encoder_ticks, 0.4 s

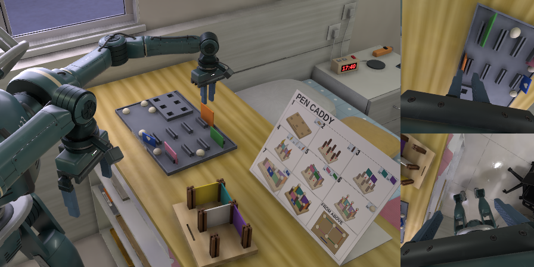R joints 125 21 -89 101 -56 96 -98, 351 -27 332, 0 0 -100, 0 -100 0, 110. L joints 73 90 -72 65 89 -91 -56, 335 683 125, 0 0 -100, -52 -85 0, 20. Torso joints 411. Base. Camera 799 -563 980, -29 74 -60, 93 37 1
3465,2282,1034,3192,1415,3145,935,110,2882,3068,1231,2786,3064,1008,1408,20,411,0,0,2048

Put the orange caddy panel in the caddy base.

3465,2282,1034,3192,1415,3145,935,110,2858,3064,1216,2747,3077,1044,1338,20,411,0,0,2048
